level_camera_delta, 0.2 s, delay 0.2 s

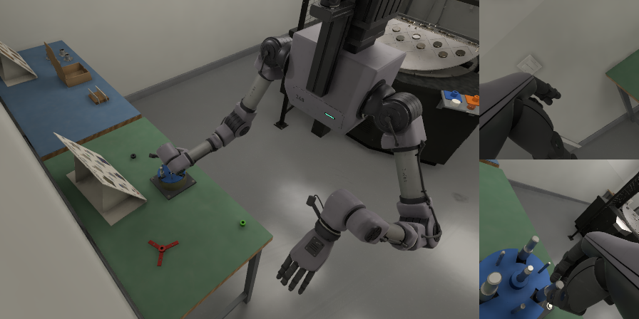R -232 1055 949, 2 100 2, 23 -3 97, 9, tips 15 31 125, 21 56 125, 5 55 125, -12 42 56, -28 39 51. L 199 784 352, 0 100 0, 74 0 68, 96, tips 15 12 123, 26 -105 124, 5 -106 125, -16 -106 122, -40 -102 103. Base. Camera 1193, 4 72 69, 100 -5 0

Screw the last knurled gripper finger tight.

R500500498499409500510t500495500i501507500m500508500r500499502l500500502 L500500500
